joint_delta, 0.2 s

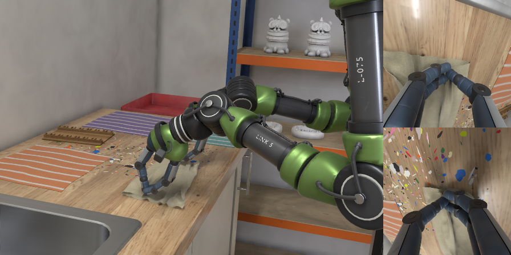R joints -25 -23 126 -33 -50 -141, 436 -127 937, 37 1 -93, -93 7 -36, 0, tips 0 -6 146, 12 3 148, -12 1 147. L joints -31 -21 125 -37 -53 -138, 436 102 938, 37 0 -93, 93 5 37, 0, tips 0 6 146, 12 -2 147, -12 -4 148. Torso joints 697. Base. Camera 86 950 1330, 28 -92 -27, -95 -30 5

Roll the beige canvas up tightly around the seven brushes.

R514524491548459455500t500518490i500485492m500486493 L517521492551465454500t500481490i500515492m500516493
